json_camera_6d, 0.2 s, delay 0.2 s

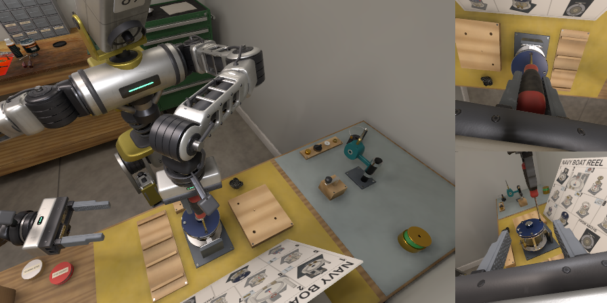R -283 154 490, 98 -4 21, 17 73 -66, 66. L -66 118 484, 5 66 75, -95 27 -17, 29. Base. Camera 692, -5 -66 -75
{"right": {"position": [-0.283, 0.154, 0.490], "rotation": [0.127, -0.683, -0.720, 0.173, 0.730, -0.661], "gripper": 0.066}, "left": {"position": [-0.066, 0.118, 0.484], "rotation": [0.313, 0.699, -0.643, -0.948, 0.266, -0.172], "gripper": 0.029}, "base": [0.000, 0.000, 0.000]}

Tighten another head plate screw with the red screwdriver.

{"right": {"position": [-0.283, 0.155, 0.489], "rotation": [0.127, -0.682, -0.720, 0.173, 0.730, -0.661], "gripper": 0.066}, "left": {"position": [-0.066, 0.119, 0.484], "rotation": [0.351, 0.690, -0.633, -0.935, 0.293, -0.199], "gripper": 0.000}, "base": [0.000, 0.000, 0.000]}
